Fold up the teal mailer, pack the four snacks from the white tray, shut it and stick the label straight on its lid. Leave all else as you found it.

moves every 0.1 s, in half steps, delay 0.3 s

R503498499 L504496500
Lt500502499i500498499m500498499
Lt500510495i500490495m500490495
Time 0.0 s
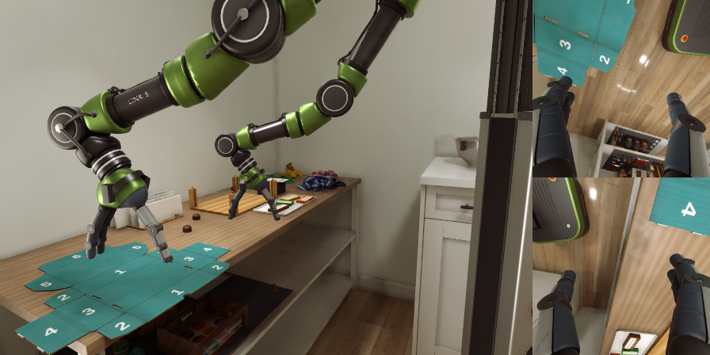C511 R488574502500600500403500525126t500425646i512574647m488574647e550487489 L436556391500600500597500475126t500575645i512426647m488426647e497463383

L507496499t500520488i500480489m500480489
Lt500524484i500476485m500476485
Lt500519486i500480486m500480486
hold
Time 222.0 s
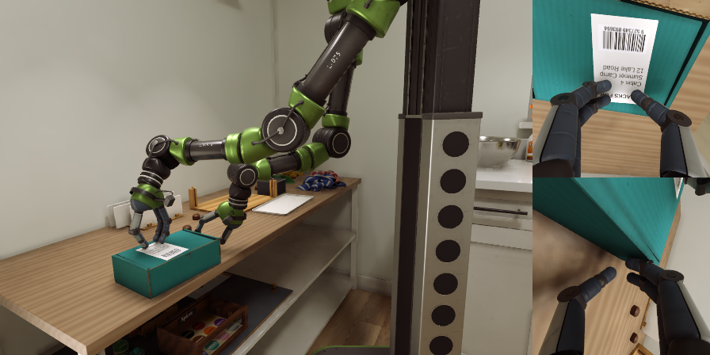C511 R449588491422563496437422496013t500485645i512514647m488515646e556521532 L422577456500600501449501414026t500522645i512479646m488479646e512505446

L508514508499510497500t500504502i500497501m500497502
L509514510499514497500t500505502
L512516512501514498500i500497501m500496502
L512516514501514498500t500504502m500494503
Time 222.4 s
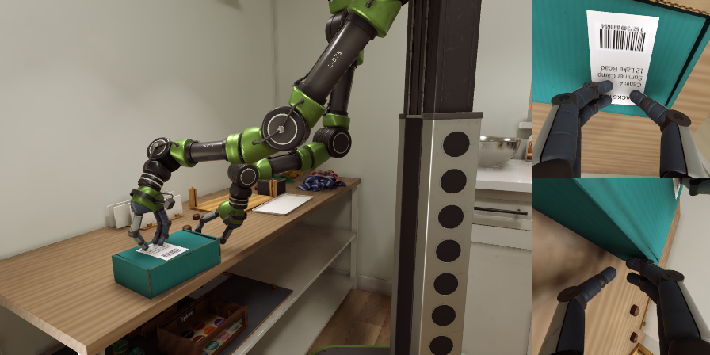C511 R449588491422563496437422496013t500485645i512515647m488515646e556521532 L422577456499600500448500415024t500521644i512480646m488480645e513505446

Ri500500501 L512516514501512498500i500497501
L511516511501510498500i500497501m500493502
hold
L506512502t500499500i500498501m500492502
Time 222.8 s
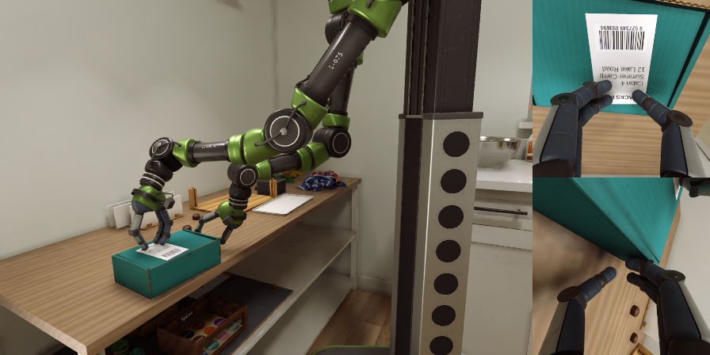C511 R449588490422563496437422496013t500485645i512514646m488515646e556521532 L423577457499600499441499419029t500526646i512478646m488481646e515506446

L504504500t500498500m500492502
L504492500t500497500m500492502
L504482500t500496500m500492502
L504480502i500500501
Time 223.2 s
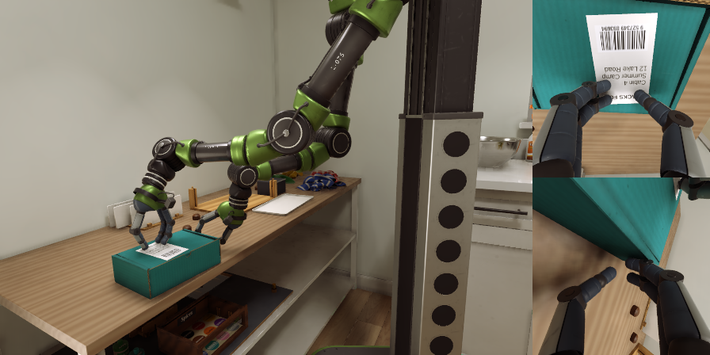C511 R449588490422563496437422496013t500485645i512514647m488515646e556521532 L423577458498600499440498420031t500527646i512477647m488480646e515507446

Li500501499m500500499
Lt500500499i500502499m500504499
Lm500505499
hold
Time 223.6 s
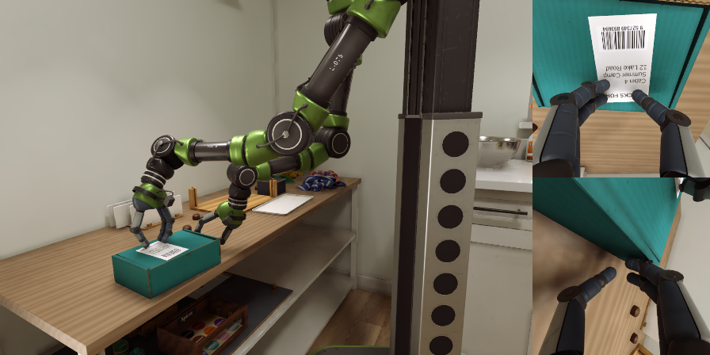C511 R449588491422563496437422496013t500485645i512514647m488515646e556521532 L423575458500600500439500421031t500523646i512476648m488473648e516508446

hold
R519496512t500491500i500509500m500508500 L527502477500486500500
R539488521t500495500i500505500m500504500 L547506459500474500500
R563476526t500489500i500512500m500512500 L548518457500474500500
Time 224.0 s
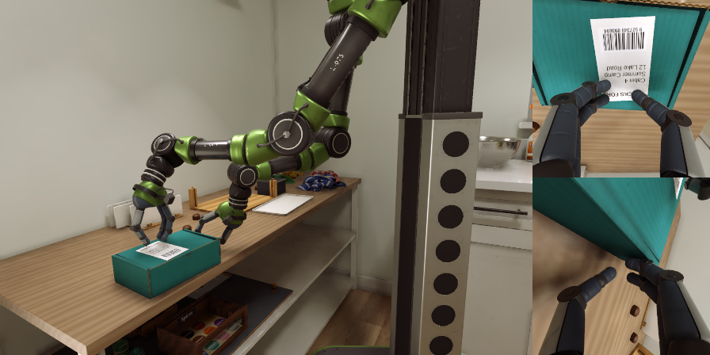C511 R449588491422563496437422496013t500485645i512514647m488515646e556521532 L423574458500600500439500421029t500523645i512478647m488477647e516507446

R579464524t500484500i500517500m500517500 L530524476
R587456521t500477500i500524500m500524500 L512520492
R591452521t500478500i500522500m500522500
R591450521m500515500 L503496499m500501500
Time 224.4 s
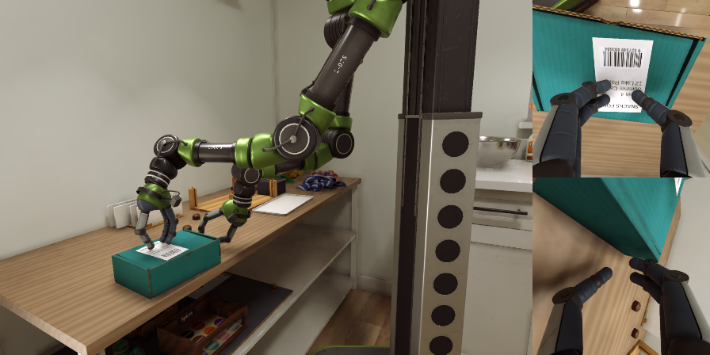C511 R455586493422563496437422496030t500476645i512523647m488522647e564522536 L429576453500600500448500414029t500523645i512478647m488477647e521511443

R589450520 L506486496
R590450518 L533482479
R588452517 L560486466
R566464513 L559504468
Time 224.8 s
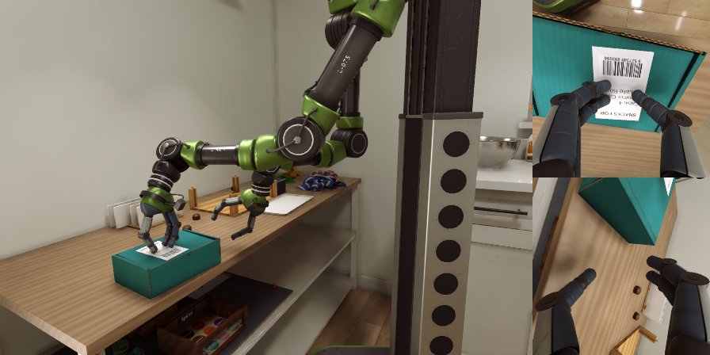C511 R472577497422563496437422496078t500452645i512546647m488547647e577522544 L430577452500600500450500414028t500523645i512478647m488478647e521511443

L539520479
L514522493
L501512498
L500494500
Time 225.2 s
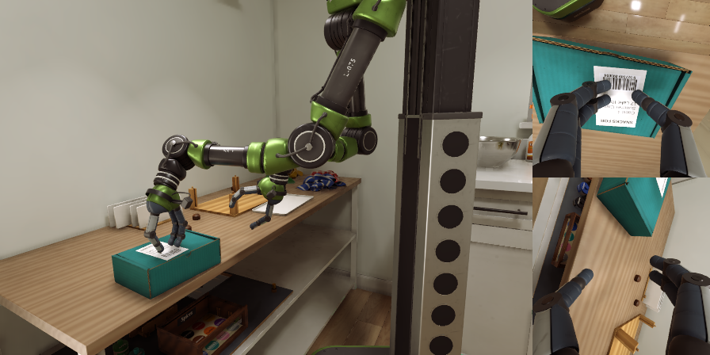C511 R484571499422563496437422496079t500451645i512547647m488547647e586521551 L438576447500600500450500414028t500523645i512478647m488478647e530515440

L500476500t500505500i500495500m500494500
L498444499t500514500i500486500m500484500
L492414492
L480408470m500491500
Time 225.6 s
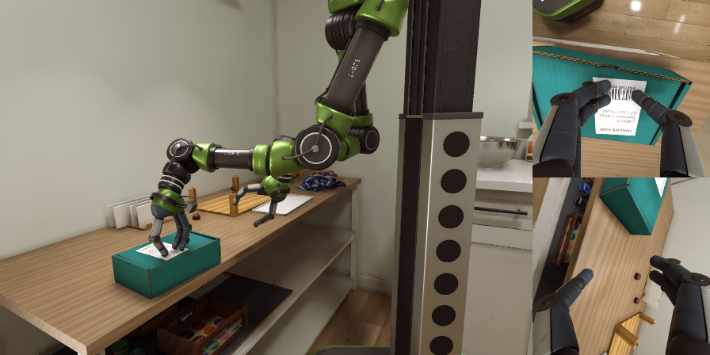C511 R483571500422563496437422496079t500451645i512547647m488547647e586521551 L438577447500600500449500414028t500523645i512478647m488478646e530515440

L466416442
L454428422
L449434414
L448434411
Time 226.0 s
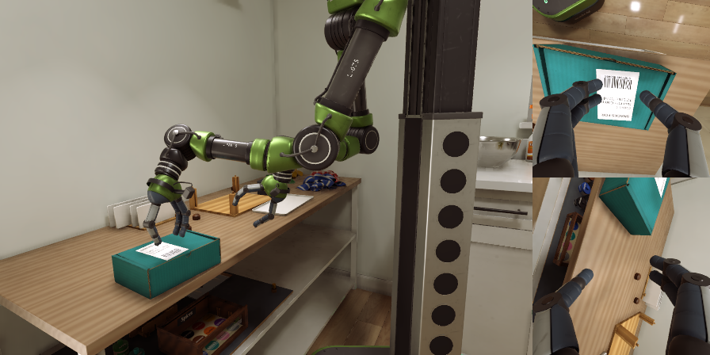C511 R483571500422563496437422496079t500451645i512547647m488547647e586521551 L436565445499600500449500414055t500536645i512465647m488464646e528515439

L453438415
L469454439
L485474468
hold
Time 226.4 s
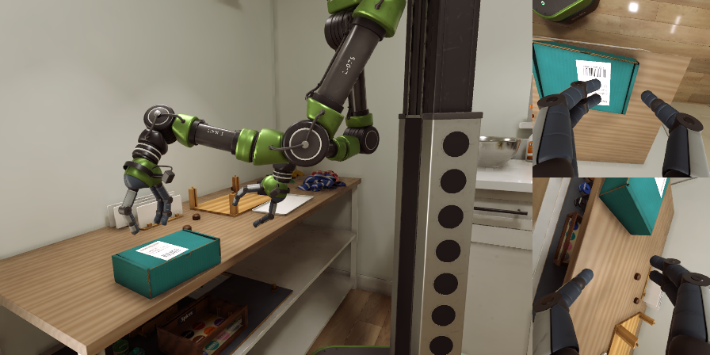C511 R483571499422563496437422496079t500451645i512547647m488547647e586521551 L427554431500600500449500414056t500537645i512464647m488464646e520511435

hold
hold
hold
hold
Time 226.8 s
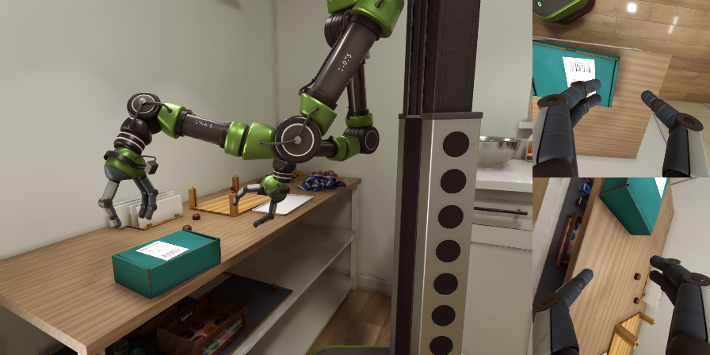C511 R483571499422563496437422496079t500451645i512547647m488547647e586521551 L424550425500600500449500414056t500537645i512464647m488464646e518510434

hold
R502498501 L501500503
hold
hold
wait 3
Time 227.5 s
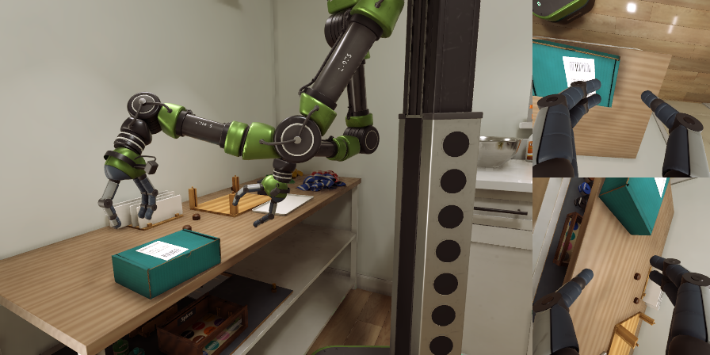C511 R483571500422563496437422496079t500451645i512547647m488547647e586521551 L424550425500600500449500414056t500537645i512464647m488464646e518510434

hold
hold
hold
hold
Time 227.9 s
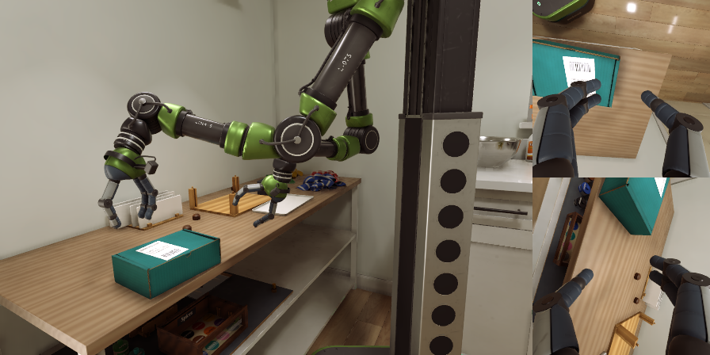C511 R483571500422563496437422496079t500451645i512547647m488547647e586521551 L424550425500600500449500414056t500537645i512464647m488464646e518510434

hold
hold
hold
hold
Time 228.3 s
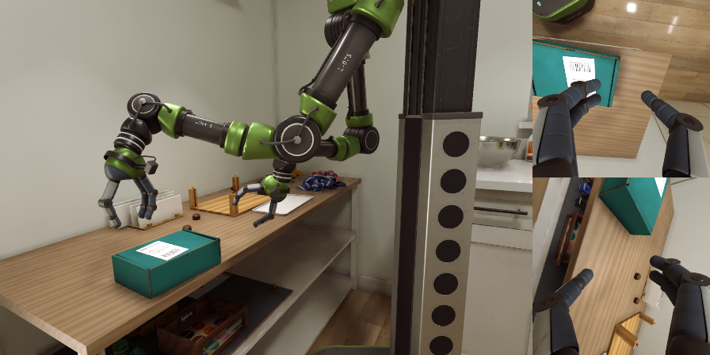C511 R483571500422563496437422496079t500451645i512547647m488547647e586521551 L424550425500600500449500414056t500537645i512464647m488464646e518510434

done
